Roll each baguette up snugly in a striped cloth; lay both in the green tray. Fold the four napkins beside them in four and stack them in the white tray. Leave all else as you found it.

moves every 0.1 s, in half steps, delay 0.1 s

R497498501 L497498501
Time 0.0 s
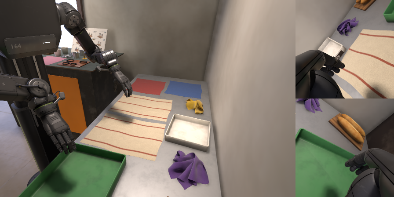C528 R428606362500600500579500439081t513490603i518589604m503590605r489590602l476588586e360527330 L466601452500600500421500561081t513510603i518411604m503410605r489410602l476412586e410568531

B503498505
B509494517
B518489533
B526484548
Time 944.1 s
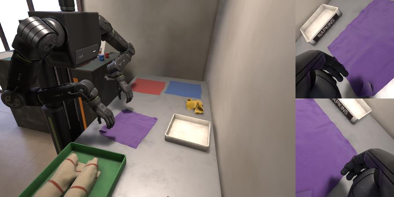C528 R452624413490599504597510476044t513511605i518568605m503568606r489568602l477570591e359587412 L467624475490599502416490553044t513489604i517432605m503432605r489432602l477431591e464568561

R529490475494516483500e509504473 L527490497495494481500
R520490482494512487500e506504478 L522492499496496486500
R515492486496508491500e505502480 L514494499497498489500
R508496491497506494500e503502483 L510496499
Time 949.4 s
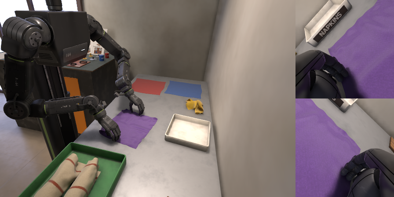C528 R459642412501600499590499457044t512511604i518568605m503567605r489568602l477570591e364596404 L485642466501600499412501547044t512489605i517432605m503432605r489432602l477431591e456575550

Ri500495500m500495500r500495500l500494500 Li500505500m500505500r500505500l500506500
Ri500495500m500495500r500495500l500494500 Lt501495500i500507500m500505500r500506500l500506500
Rt501504500i500495500m500495500r500495500l500494500 Lm500505500r500506500l500506500
Rt501505500i500495500m500495500r500495500l500495500 Lt501495500i500506500m500505500r500506500l500505500
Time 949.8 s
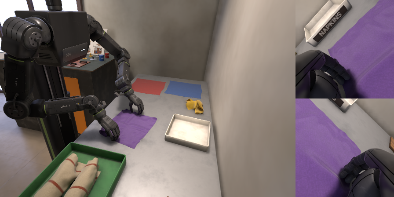C528 R459642412501600499590499457035t512513604i518560605m503560605r489561602l477560591e364596404 L485642466501600499412501547034t512487605i517440606m503439605r489440603l477440591e456575550

Ri500494500m500495500r500495500l500495500 Lt501494500i500507500m500505500r500506500l500504500
Rt501505500i500494500m500495500r500495500l500495500 Lt501494500i500507500m500505500r500506500l500504500
Rt501505500i500494500m500495500r500495500l500496500 Lt501494500i500507500m500505500r500506500l500504500
Rt500506500i500494500m500495500r500495500l500496500 Lt501493500i500507500m500505500r500506500l500504500
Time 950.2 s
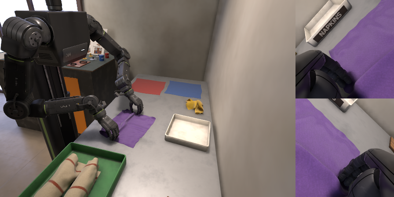C528 R459642412501600499590499457025t512516604i518553606m503554605r489554602l477554591e364596404 L485642466501600499412501547024t512483605i517448606m503446605r489447603l477446591e456575550

Rt500506500i500494500m500495500r500495500l500496500 Lt500493500i500507500m500506500r500506500l500504500
Rt500506500i500494500m500495500r500495500l500496500 Lt500493500i500508499m500506500r500506499l500504500
Rt501506500i500494500m500495500r500495500l500496500 Lt500493500i500508499m500506500r500506499l500504500
Rt501506500i500494499m500495500r500495500l500496500 Lt500493500i500507498m500506500r500506500l500504500
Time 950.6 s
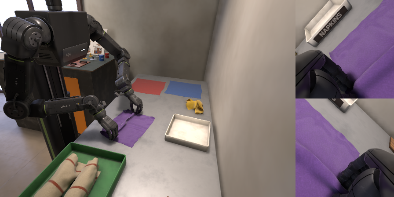C528 R459642412502600499590498457013t512522604i518546606m503548605r489548602l477549591e364596404 L485642466501600499412502547009t512476605i517456606m503453606r489455602l477451591e456575550

Rt501506500i500493499m500495500r500495500l500496500 Lt501493500m500506500r500505500l500504500
Rt500506500m500495500r500495500l500495500 Lt501498499m500506499r501504500l500504500
Rt500506500i500496499m500495500r500494500l500495500 Lt501492498i500504499m500502499l500506500
Rt500506500m500496500l500495500 Lt502482494i499509496m501503497
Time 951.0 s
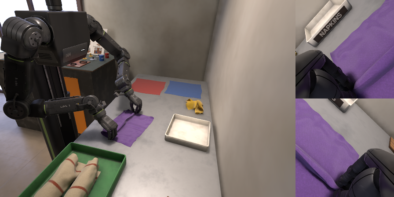C528 R459642412502600499590498457001t512527605i518539605m503541605r489542602l476543592e364596404 L485642466501600499412502547002t512474605i518459605m503459606r490461602l477456592e456575550

R499508497t500504500m500498500 Lt503474490i498513494m501505497
R499508497t501512496i499494497m500497498 Lt504473489i498515493m501506497
Rt502522492i498489495m501494497
Rt503527488i497486493m501492496
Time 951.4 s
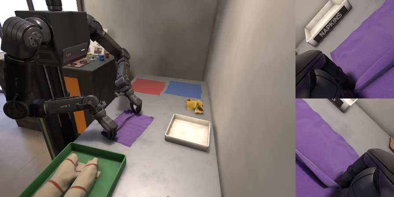C528 R459642412502600499590498457000t512528605i518539605m503540606r489538602l477540592e364596404 L485642466502600499412502547000t511471604i518459605m504459605r490462602l477460591e456575550

hold
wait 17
R498504499 L499504502
R498500499 L499500502
R499494497 L499494502
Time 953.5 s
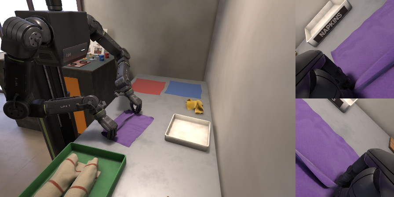C528 R459642412502600499590498457000t513529605i519539605m503539606r489538602l477539592e364596404 L485642466502600499412502547000t511470605i518459605m504459605r490462602l477460591e456575550

R498486499 L500486500
R498476499 L500476500
R497466501499500497500 L500466500
R496458502 L502458501499502497500
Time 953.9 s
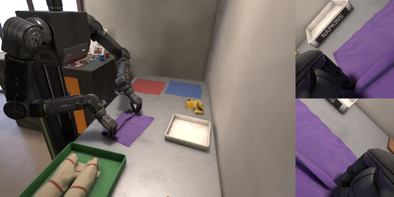C528 R459639412502600499590498457000t513530605i519539605m503539606r489538602l477539592e364596404 L485639466501600499411502546000t511470605i518459605m504459605r490462602l477460591e456575550

R497452505498500496500 L503452502498504496500
R498448508499500495500 L508448502498504496500e515474514
R498444511497500494500 L512444503498506496500
R497440512495500492500 L515440502497506494500t504475489
